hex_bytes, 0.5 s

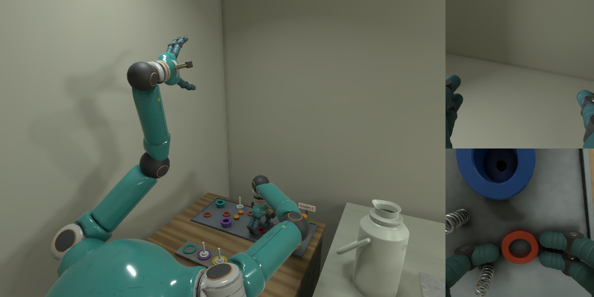R 133 750 1025, 0 100 0, -71 0 -71, 40, tips 0 -30 129, 12 27 130, -12 27 131. L -116 26 912, 36 -8 93, 14 99 3, 126, tips 0 75 145, 12 -74 147, -12 -74 147. Base. Camera 756, -2 33 94, 100 5 0

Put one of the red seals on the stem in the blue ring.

80580081A800800800BD48008027FD8007E67FF8007AF7FD800800800800800800000800800800800800800800800800800800800
